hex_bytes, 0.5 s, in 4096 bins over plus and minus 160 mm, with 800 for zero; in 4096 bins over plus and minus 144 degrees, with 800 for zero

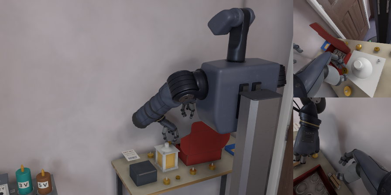R 259 681 1632, 0 100 0, -72 0 70, 29, tips 15 25 125, 24 69 126, 6 69 125, -10 40 66, -21 39 60. L 141 799 1525, -2 100 0, -99 -1 13, 22, tips 14 -29 124, 24 -65 125, 6 -66 125, -10 -43 56, -22 -42 51. Camera 1721, 0 33 95, 100 0 0

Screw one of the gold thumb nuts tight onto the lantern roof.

800800800800800800B1E80080080080080080080080080080080080080080080080D7F97EA8058014E1BBB80A81E8028007EC8008008008007FF82E86F80982A857
